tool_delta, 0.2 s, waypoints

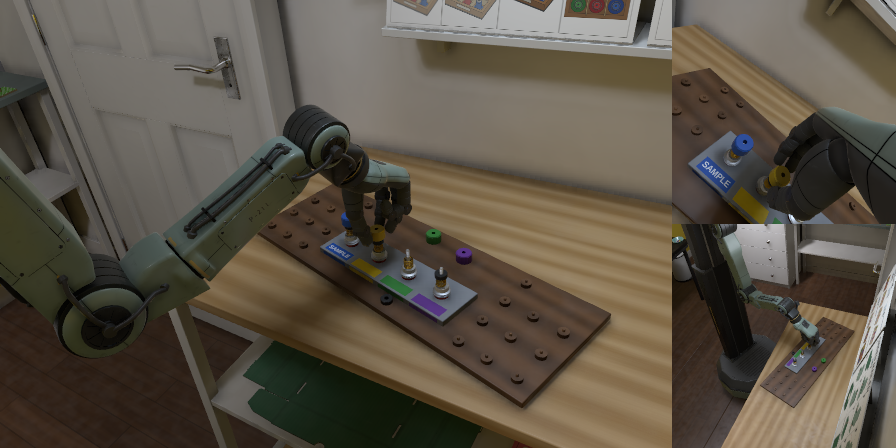R -3 581 818, 0 100 0, 65 0 76, 30, tips 19 31 149, 30 80 150, 8 80 150, -13 48 79. Base. Camera 1473, -7 57 82, 99 12 0

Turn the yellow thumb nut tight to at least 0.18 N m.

R499501500500500467499t500500500i500500500m500500500r500500499 B500500500
